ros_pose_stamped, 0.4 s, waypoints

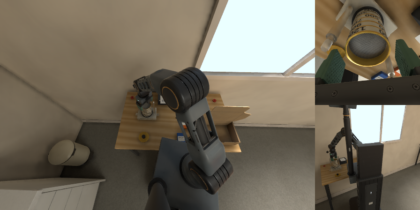R 378 355 171, 0 0 -100, 89 -45 0, 88. Base. Head 13 58. Camera 8 182 782, 52 12 -85, 23 -97 0
pose: {position: {x: 0.3780, y: 0.3554, z: 0.1711}, orientation: {x: 0.851, y: 0.526, z: -0.003, w: 0.000}}
gripper: {position: 0.0880}
base: {forward: 0.0000, left: 0.0000, turn_left: 0.000}
head: {pan: 0.228, tilt: 1.007}

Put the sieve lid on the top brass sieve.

pose: {position: {x: 0.3283, y: 0.3480, z: 0.2149}, orientation: {x: 0.866, y: 0.501, z: -0.002, w: 0.000}}
gripper: {position: 0.0520}
